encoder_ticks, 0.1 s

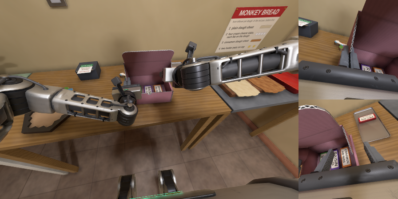R joints 103 45 -111 131 31 -79 103, 490 -147 955, 84 -2 -54, -4 -100 -4, 79. L joints 79 22 -111 114 -12 -98 111, 515 55 917, 99 5 -9, 6 -100 3, 2. Torso joints 342. Base. Head -6 48. Camera 118 -8 1213, 67 -7 -74, -11 -99 0
3225,2559,789,3544,2399,1150,3219,79,2949,2296,780,3348,1912,928,3316,2,342,0,0,2048,1979,2595

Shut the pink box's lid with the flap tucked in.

3267,2616,799,3589,2446,1209,3137,79,2949,2296,782,3348,1916,928,3316,0,341,0,0,2048,1978,2594
